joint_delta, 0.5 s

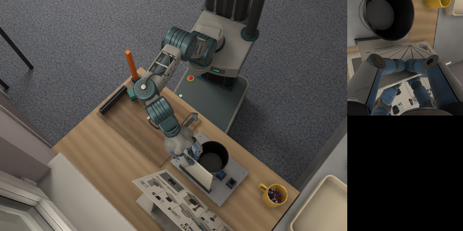R joints -9 12 29 70 -63 56 29, 670 201 283, 14 49 -86, 85 39 36, 6, tips 0 -12 156, 12 0 157, 0 12 156, -12 0 157. Torso joints 587. Base. Camera 967 345 1405, -34 -23 -91, -46 89 -5

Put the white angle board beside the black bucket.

R482520490554553478433494t500520488i465498473m500468476r535498473 B500500500
